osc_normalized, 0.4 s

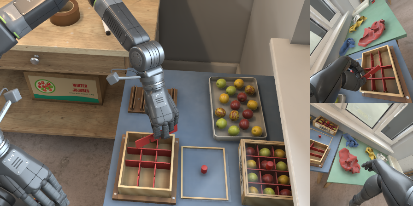R 429 -75 267, 0 0 -100, 100 -9 0, 96, tips 15 -12 123, 21 106 124, 4 106 125, -13 107 122, -28 104 102. L 556 268 109, 1 2 -100, -68 73 1, 0, tips 15 -39 123, 21 -55 122, 5 -53 120, -10 -40 66, -21 -39 60. Camera 801 -382 1034, -24 61 -76, 93 36 0

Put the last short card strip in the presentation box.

[0.000, 0.000, 0.000, 0.000, 0.000, 0.000, -1.00, 0.000, 0.000, 0.000, 0.000, 0.000, 0.000, 0.000, 0.000, 0.000, 0.000, 0.000, 0.000, 0.000, 0.000, 0.000, 0.035, -0.361, -0.002, 0.005, -0.008, -0.461, 1.00, 0.000, 0.000, 0.000, 0.000, 0.000, 0.000, 0.000, 0.000, 0.000, 0.000, 0.000, 0.000, 0.000, 0.000, 0.000]
